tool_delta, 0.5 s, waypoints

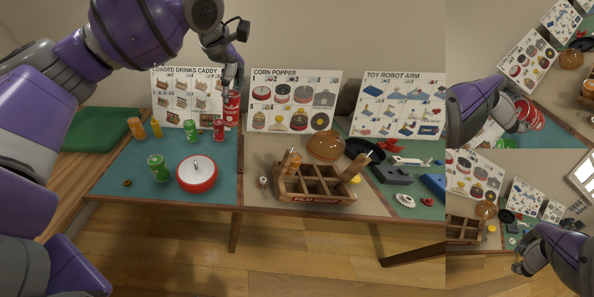R 447 215 66, 0 100 0, 63 -1 78, 22, tips 15 28 125, 23 65 125, 6 65 125, -10 40 66. L 27 189 423, -1 100 -1, -50 -1 -87, 46, tips 15 -15 124, 24 -76 126, 6 -75 125, -10 -43 56. Base. Head 29 44. Camera 481, 0 69 72, 100 0 0

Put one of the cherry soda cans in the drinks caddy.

R500500501500500500501t500500500i500501501m500500500r500500500 L694443506501501504485t501482497i499510498m500510497r500501500 B500500500
